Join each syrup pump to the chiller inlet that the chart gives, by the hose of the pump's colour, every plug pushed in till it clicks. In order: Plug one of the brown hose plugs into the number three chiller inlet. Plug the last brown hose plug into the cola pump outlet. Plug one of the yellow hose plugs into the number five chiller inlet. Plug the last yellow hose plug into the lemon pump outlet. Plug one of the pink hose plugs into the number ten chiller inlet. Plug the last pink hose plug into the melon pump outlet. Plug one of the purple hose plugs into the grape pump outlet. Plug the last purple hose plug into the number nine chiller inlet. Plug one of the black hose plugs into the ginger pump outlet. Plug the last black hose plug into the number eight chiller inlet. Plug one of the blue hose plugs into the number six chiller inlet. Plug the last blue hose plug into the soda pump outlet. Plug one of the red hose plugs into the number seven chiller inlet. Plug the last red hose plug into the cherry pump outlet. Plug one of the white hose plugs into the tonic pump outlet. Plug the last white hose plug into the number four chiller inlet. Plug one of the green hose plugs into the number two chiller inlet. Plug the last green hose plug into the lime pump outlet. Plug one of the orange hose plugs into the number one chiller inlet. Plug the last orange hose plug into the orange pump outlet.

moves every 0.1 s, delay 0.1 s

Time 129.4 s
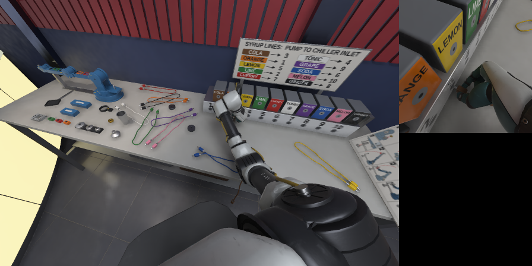C550 R555641403482585549596527488003t518534625i516559625m507545562r490543556l478542551e546616305 E475548

R500497503t500518494i503482493
Rt501522492i504479491
Rt502525490i504475489
Rt503527488i500471485
Rt506529486i497468482
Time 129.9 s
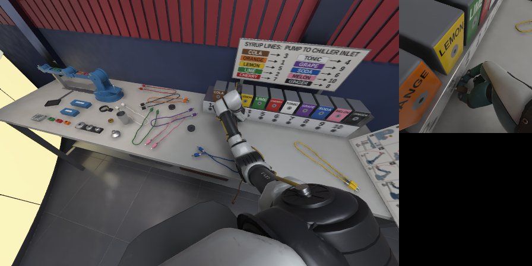C550 R555641404483585549596526487001t515536624i526558626m507545562r490543556l478542551e545615306 E475548

Rt509532484i504465480
Rt510530486i506469484
Rt510533484i507467482
hold
R499499496
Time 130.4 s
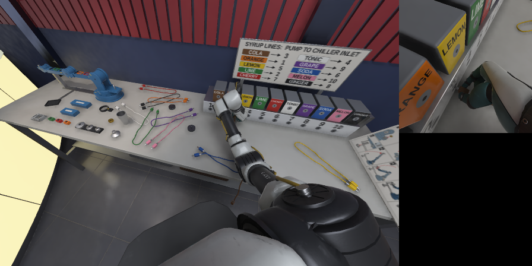C550 R555641404483585550596527488002t514535624i516559625m507545562r490543556l478542551e545615306 E475548

R498499492t507530486i506470484
R497499488
R496497486t506522491i505477490
R497498489t505515495i502483494
Ri503484494
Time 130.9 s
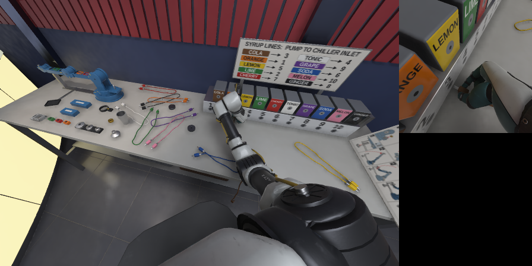C550 R554641401483585550596527488002t516535624i516559625m507545562r490543556l478542551e546618303 E475548

hold
Rt502516495
hold
hold
hold
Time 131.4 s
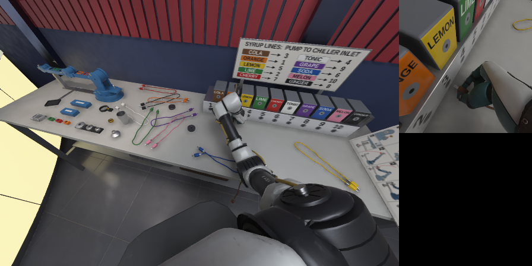C550 R554641400482585550596527488003t518534625i516559625m507545562r490543556l478542551e547618302 E475548

hold
R501497501505495500500
R502497504508490499500
R503497505507491499500
R502497505
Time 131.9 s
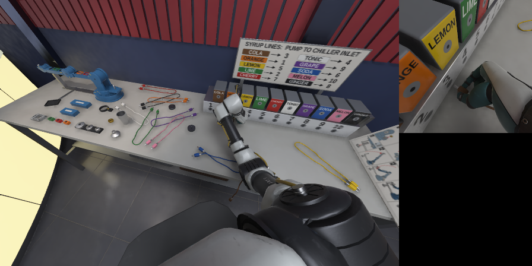C550 R554641401480582553596527495003t518534625i516559625m507545562r490543556l478542551e550619300 E475548

R501498505
R500498505
R500498504
R501498503
R501497503
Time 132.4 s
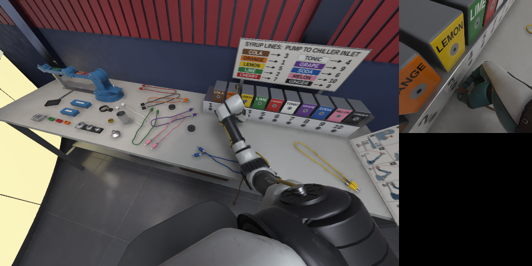C550 R555641403478581554596526500003t518534625i516559625m507545562r490543556l478542551e550619301 E475548

R501497503
Rt503520493i504480492
Rt503523491i504477490
Rt504526489i504473487
Rt505529487i503469484
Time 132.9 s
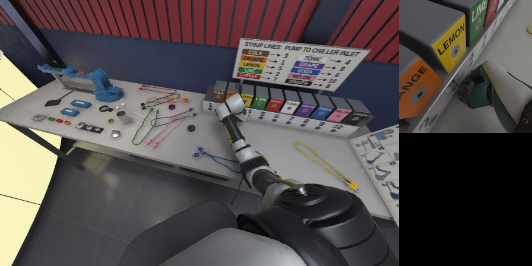C550 R555641405478581554596526499003t517534625i519559626m507545562r490543556l478542551e550618302 E475548

Rt506532485i505467482
Rt507534484i507467482
Rt507533484
hold
hold
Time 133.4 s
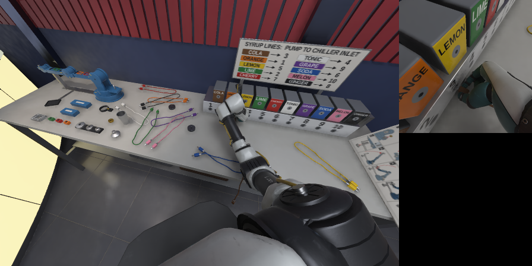C550 R555640405478581554596526499002t516535624i516559625m507545562r490543556l478542551e550618302 E475548

hold
hold
R497498503500503500500
R496498505499505501500t507535483i508465481
R495498507499507501500t507535482i508465480
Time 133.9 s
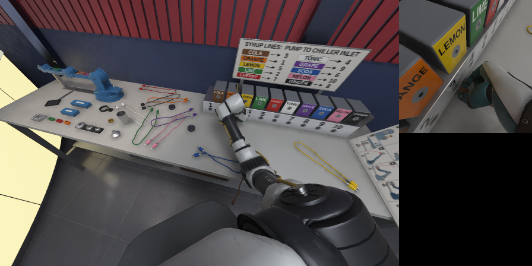C550 R555641405479581554596526498002t516535624i516559625m507545562r490543556l478542551e549618302 E475548

R496498508498508501500
R496498508498508501500
R497498508499507501500
R497498508499506500500
R497498509500505500500
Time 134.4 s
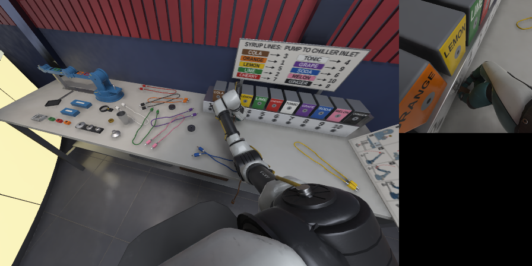C550 R555640407485583553595527484001t514536624i516560625m507545562r490543556l478542551e543615308 E475548

hold
R497498508t507534482
R497498507
hold
hold
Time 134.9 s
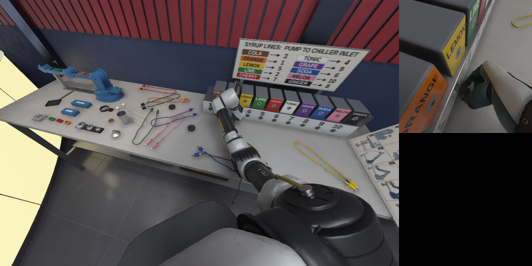C550 R555640408488584553594527479000t512538623i515561626m507545562r490543556l478542551e541613310 E475548

hold
hold
hold
hold
hold
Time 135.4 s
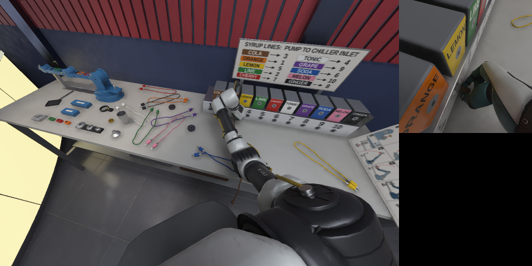C550 R555640408488584553594527479000t511538623i515561626m507545562r490543556l478542551e541613310 E475548

hold
hold
R496498508500501501500
R496497509500503501500
R495497511500504501500
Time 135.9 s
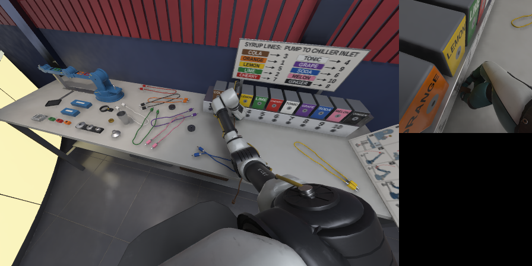C550 R555640408488584553594527478000t511538623i515561626m507545562r490543556l478542551e541613311 E475548

R495497512500504500500
R495497512500504501500
R495497513501504501500
R496498513501503501500
R496498513501502500500t510530485
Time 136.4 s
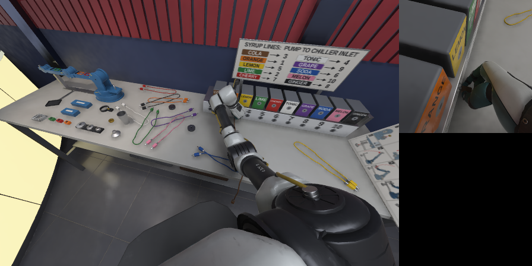C550 R554640409492586551591527469000t509541622i515563626m507545562r490543556l478542551e537609315 E475548

hold
hold
hold
hold
R498498503
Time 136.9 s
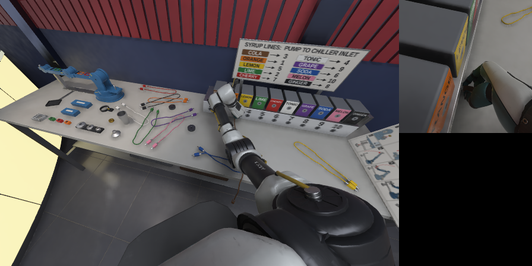C550 R554640410495586550590526465000t505544620i515566626m507545562r490543556l478542551e536607317 E475548

R499498497
R499498497
hold
hold
hold
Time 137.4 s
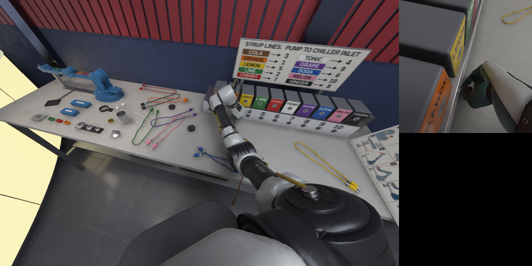C550 R554640408494586551590527466000t507543621i515565626m507545562r490543556l478542551e537609313 E475548

R499497498500500500500
hold
hold
hold
hold
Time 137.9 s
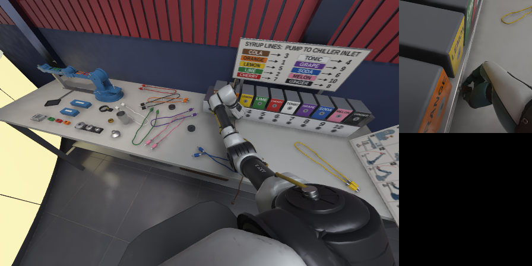C550 R554640407494586551590527466000t508542622i515564626m507545562r490543556l478542551e537609312 E475548

hold
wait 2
Rt507522490i506470488
R500498498t502507498i501491498
Rt500499500i500501500
Rt501497500i500503500
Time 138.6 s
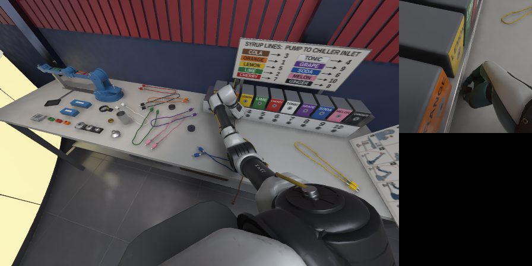C550 R554640407494586551590527466000t507541622i515565626m507545562r490543556l478542551e537609312 E475548

Rt501496500i500504500
hold
hold
Rt503495501i500497499m500499505r500498504l500499504
R499498498500499500500t505494502i500496499m500498507r500499503l500499503
R499498496502495500500t505495502r500498506l501498505
